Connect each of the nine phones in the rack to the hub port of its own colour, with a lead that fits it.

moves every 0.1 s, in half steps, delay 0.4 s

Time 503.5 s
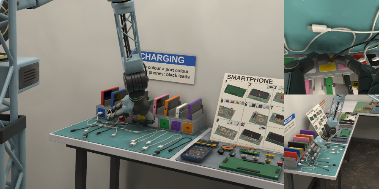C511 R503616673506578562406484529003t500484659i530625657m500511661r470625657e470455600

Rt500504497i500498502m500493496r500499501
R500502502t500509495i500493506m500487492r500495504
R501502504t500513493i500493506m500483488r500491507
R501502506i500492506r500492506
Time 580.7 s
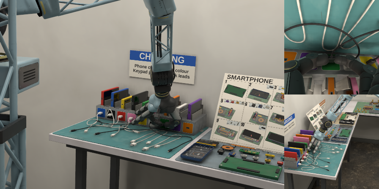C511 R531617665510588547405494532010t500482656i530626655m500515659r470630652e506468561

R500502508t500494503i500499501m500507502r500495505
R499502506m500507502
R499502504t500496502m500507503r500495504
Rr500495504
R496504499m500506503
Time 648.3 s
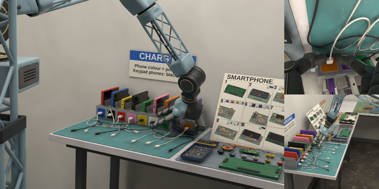C511 R553616650504584554407484532019t500477657i530623659m500519660r470628654e479468598

Ri500503497
Rr500499501
Ri500504496r500499501
Rt500502500i500503497m500499500
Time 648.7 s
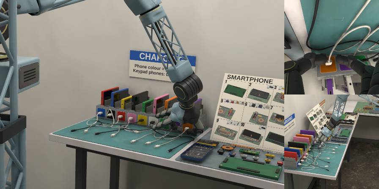C511 R552617649507578562406485530019t500478657i530622660m500519660r470626656e483468594

R502500500t500505500m500495500
hold
R504500499m500495500
Rt500503500m500495500
Rt500503500m500495500
Rt500503500m500495500
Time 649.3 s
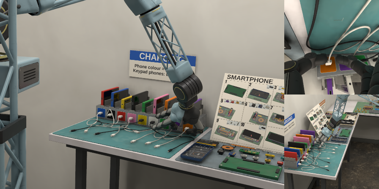C511 R552617649507578562406484530016t500479657i530621660m500518660r470625657e483468594

Rt500504500m500495500
Rt500504500m500495500
Rt500499500m500495500
Rt500502499m500496498
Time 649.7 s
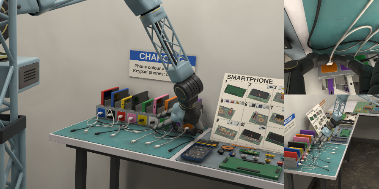C511 R553617649507578562406484530005t500483658i530621661m500511660r470625657e484468594

Rt500507496i500501499m500490494r500496503
Rt500511494i500497503m500485490r500492507
R498500502t500512493i500493505m500484489r500492506
Rt500511494i500492506r500492506
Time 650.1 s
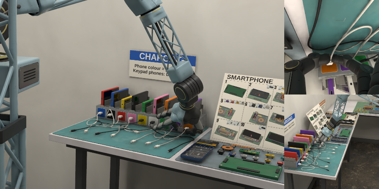C511 R553617649507578562406484530000t500484659i530621661m500508661r470625657e484468594

R497498507i500492506r500492506
R498496511i500492505r500492505
R499496513r500492505
R501498516i500497502r500492505
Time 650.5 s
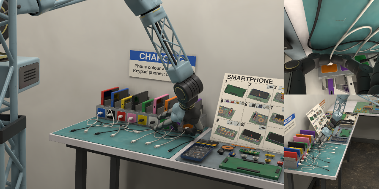C511 R553617649507578562406484530000t500487657i530615665m500506659r470617663e483468594

R502498520i500494503r500492505
R503498522m500485491r500492505
R503498524i500496502r500493503
R502498520t500509496i500496502r500496502
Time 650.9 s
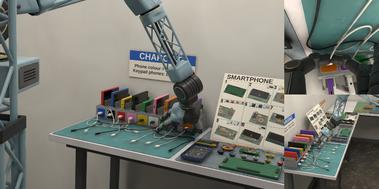C511 R553617649507578562406484531000t500487656i530606671m500506659r470608670e483468594

R503498522i500495502r500497501
Ri500496502r500497501
Ri500496502
hold
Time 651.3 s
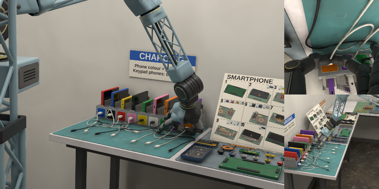C511 R553617650507578562406484531000t500488656i530601673m500506658r470599675e483468595

Rm500485492
R500496518t500504498i500506497m500492495r500506497
R497496515t500496501i500517490m500504500r500519490
R496498511t500491502i500527482m500512502r500519489
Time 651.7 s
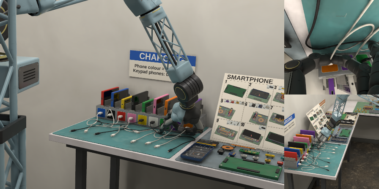C511 R553617650508578562406484531000t500488656i530597676m500506658r470595676e483469595

R496498509t500490502m500514502r500519487
R497500505t500491503i500513490m500512502r500513490
R496500501t500493503m500505501r500510492
R497496496i500502498m500501500
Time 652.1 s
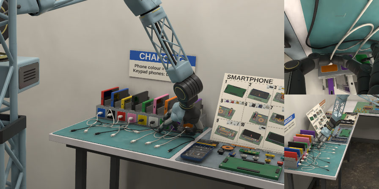C511 R553617651507578562406484531002t500485656i530612667m500510658r470610668e483468595

R498492492
R499484484t500501500r500501499e503482487
R498478480t500502499i500503497
R498478480t500503499
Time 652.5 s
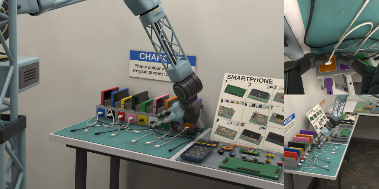C511 R552616651507578562406484530022t500476658i530625657m500521660r470624658e483468595

R495484485
R498490492
R499496496
hold
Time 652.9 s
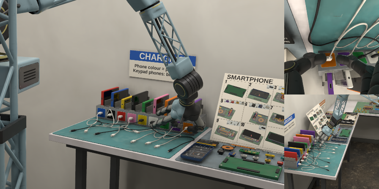C511 R552613648507578562406485530021t500476658i530622659m500520660r470624657e483464593

hold
R494490493t500501500i500502498m500498500
R487478486m500498499
R472462483496500501500t500505497i500499500m500492496r500496504
R453450481490502502500t500502500i500503497m500499500r500501500
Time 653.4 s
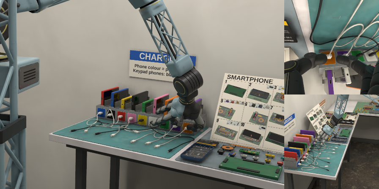C511 R552611646507578562406484530019t500478658i530622659m500520660r470624657e483462592

R435440481484502503500t500503498i500502498m500495498r500498502
R418432480482502502500t500499501i500506495m500502502r500502498
R410430480478502503500i500503497
R406432481476504503500t500499501i500505496m500503502
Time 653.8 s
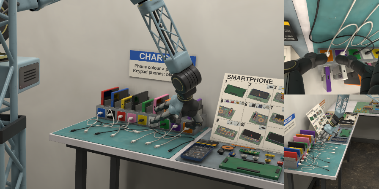C511 R547605643507579560406485531013t500480657i530619662m500516658r470623658e478453591

R405434485476504503500i500504496
R405436485478504503500r500503497
R411440486478502503500
R417444487478502503500i500505496e409444493
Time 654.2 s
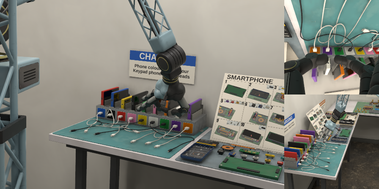C511 R532593639507586551407487534012t500480657i530621660m500516659r470623659e464438592

R424450489480504502500i500503497
R430454490482504502500i500503497
R433458492482502502500i500501499
R435458491482502500500
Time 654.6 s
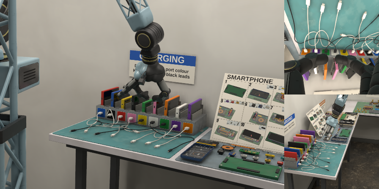C511 R510578635506593535408492539014t500480658i530621660m500518660r470623659e438419591

R437458491482502500500
R445466493484502501500
R463478498488502501500
R484490499492502500500
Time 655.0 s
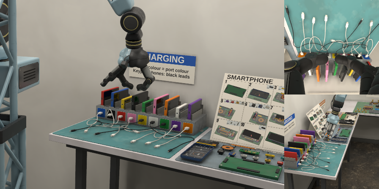C511 R495569632506597523409496542014t500480658i530625657m500518660r470622659e419412591

R494496499
hold
hold
R500500502500502500500
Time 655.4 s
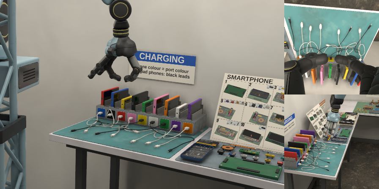C511 R486563631506599514410500543015t500480658i530625657m500518660r470622659e408411591

R500500502504508499500
R498502500510516498500
R498506498518528496500
R498508498522536495500
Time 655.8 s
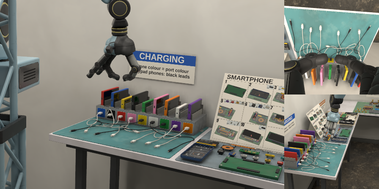C511 R485562631507599513410500544015t500480658i530625657m500518660r470622659e406411592

R498510498522536495500
R498510498518534498500e530482469
R496510501516530501500e535484470
R496510501518530500500e535488474
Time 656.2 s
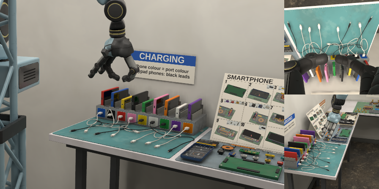C511 R485563631512597522420496560015t500480658i530625657m500518660r470622659e407408588

R496512501517530503500
R496514501515530505500e507504503
R496514501515530505500e488512519
R495514503515530505500
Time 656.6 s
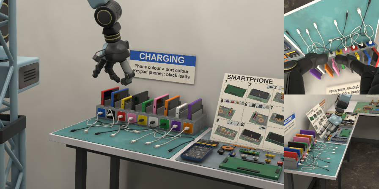C511 R484566631520593531437488577015t500480658i530625657m500518660r470622659e414405582

R497518505520540508500
R497526505523552513500
R495530507524558517500
R493532508523562520500
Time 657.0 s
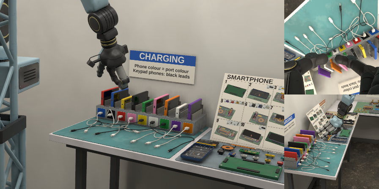C511 R483569632524590536457477587015t500480658i530625657m500518660r470622659e413407585

R493536506519564525500
R493536508514562528500
R495534507510562529500
R496532509506562527500
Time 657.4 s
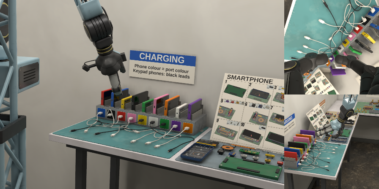C511 R483574633529587540494460592015t500480658i530625657m500518660r470622659e411411591

R494532511502562528500
R496534511496562529500
R498534509492564528500
R496532511487562525500
